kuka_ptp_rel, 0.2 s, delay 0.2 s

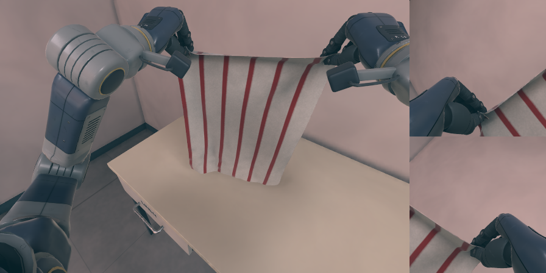R joints 40 83 -42 116 34 -79 42, 542 -144 1339, 76 12 -64, 63 11 77, 0, tips 15 45 124, 22 51 126, 6 52 126, -12 47 122, -28 49 109. L joints 35 76 -35 116 31 -82 33, 542 152 1337, 76 -14 -64, -63 11 -77, 0, tips 13 -43 123, 22 -51 126, 3 -52 128, -13 -47 121, -28 -49 109. Torso joints 606. Base. Head 12 42. Camera 114 18 1474, 73 16 -67, 21 -98 0

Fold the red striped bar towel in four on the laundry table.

R: PTP_REL {A1 0.03, A2 -0.06, A3 -0.02, A4 -0.05, A5 0.00, A6 0.09, A7 -0.05}
L: PTP_REL {A1 -0.05, A2 0.00, A3 -0.05, A4 -0.07, A5 -0.06, A6 0.04, A7 0.01}
SET_base({forward -21.7, left -54.4, turn_left 5.86})
